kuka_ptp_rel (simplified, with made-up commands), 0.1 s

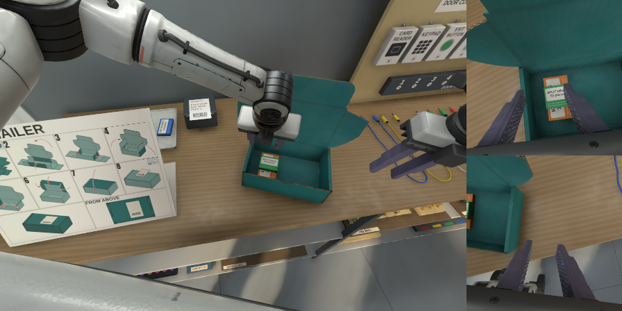R joints 84 67 -83 111 86 -80 50, 465 -295 162, 19 12 -98, -9 -99 -14, 40. L joints 105 5 -120 91 79 -58 86, 540 -11 119, 42 -3 -91, -8 -100 -1, 63. Torso joints 391. Base. Head 10 52. Camera 144 13 553, 61 11 -79, 17 -98 0

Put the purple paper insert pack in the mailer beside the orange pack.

L: PTP_REL {A1 -0.51, A2 2.19, A3 0.87, A4 -1.36, A5 3.52, A6 -1.05, A7 -5.20}
L: GRIP(54.8)
